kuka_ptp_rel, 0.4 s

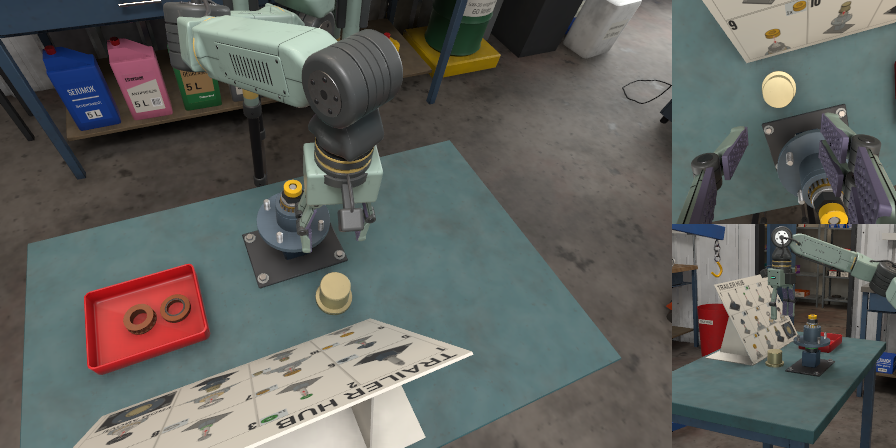R joints 39 112 -77 70 -73 109 37, 796 -13 182, -1 0 -100, -2 -100 0, 65. Torso joints 606. Base. Camera 1106 -88 642, -57 14 -81, 15 99 7

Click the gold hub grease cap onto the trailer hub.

PTP_REL {A1 -0.25, A2 -6.63, A3 -2.53, A4 3.93, A5 -5.07, A6 -4.79, A7 -23.26}
